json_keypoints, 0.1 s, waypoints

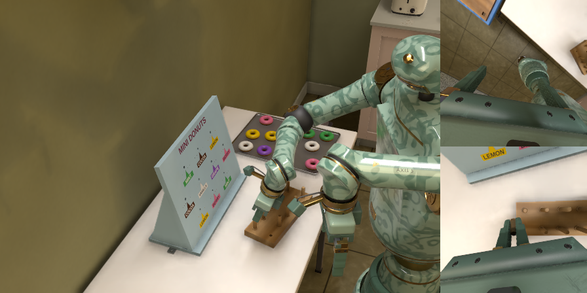R 480 -48 113, 29 -14 -95, -41 -91 1, 11. L 359 386 434, 0 0 -100, 0 -100 0, 110. Base. Camera 567 1164 1279, 1 -80 -60, -100 1 -4
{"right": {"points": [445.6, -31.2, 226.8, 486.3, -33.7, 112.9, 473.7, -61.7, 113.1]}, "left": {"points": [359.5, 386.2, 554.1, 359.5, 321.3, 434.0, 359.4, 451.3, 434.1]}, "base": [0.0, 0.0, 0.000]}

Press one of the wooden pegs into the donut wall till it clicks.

{"right": {"points": [452.2, -18.2, 236.3, 514.5, -35.9, 134.7, 506.4, -54.1, 134.9]}, "left": {"points": [359.1, 386.3, 554.2, 359.2, 321.4, 434.2, 359.1, 451.4, 434.2]}, "base": [0.0, -0.1, 0.000]}
